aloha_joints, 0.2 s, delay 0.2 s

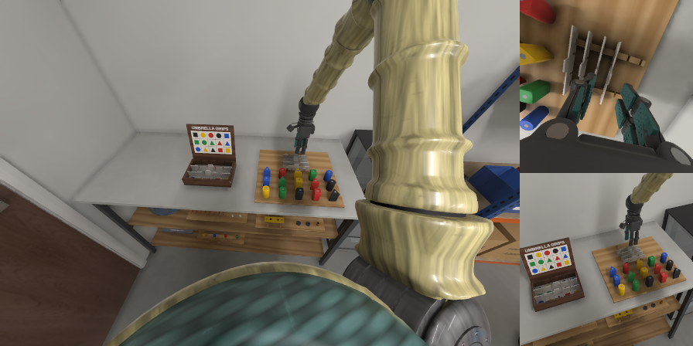R joints 139 21 -16 99 -8 -36 99, 709 -525 100, 0 0 -100, 88 -47 0, 44. Torso joints 611. Base. Head -24 46. Camera 124 -34 661, 64 -28 -72, -41 -91 0
[2.422, 0.367, -0.272, 1.726, -0.137, -0.627, 1.725, 0.39, 0.611, 0.000, 0.000, 0.000, -0.418, 0.799]

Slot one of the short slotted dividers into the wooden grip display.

[2.404, 0.373, -0.275, 1.723, -0.138, -0.610, 1.719, 0.39, 0.611, 0.000, 0.000, 0.000, -0.418, 0.799]
